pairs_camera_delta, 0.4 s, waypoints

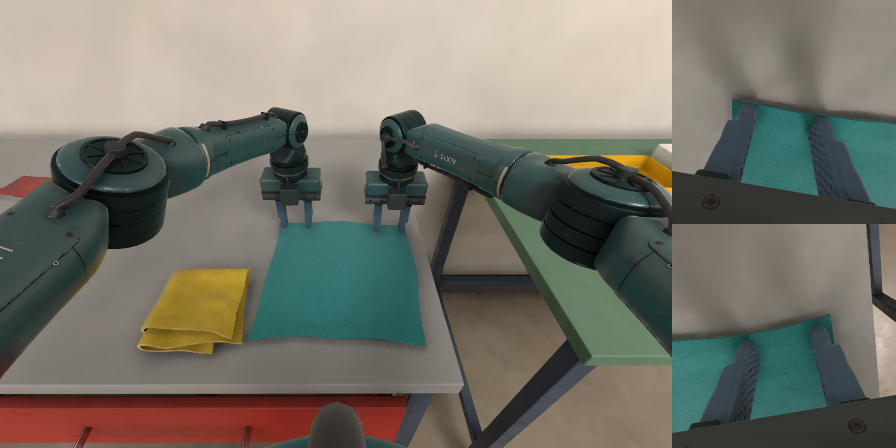R 111 3 672, 0 75 67, 100 2 -2, 40. L -83 -5 681, 1 75 66, 100 2 -3, 40. Base. Head 0 41. Camera 635, 0 -75 -66

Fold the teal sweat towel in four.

R: position x=-7 y=+3 z=+3 grip=-12 | L: position x=+8 y=+4 z=+2 rotation rx=-0.3 ry=-0.1 rz=+0.0 grip=-11 | base forward=+0 left=+0 turn_left=+0.0
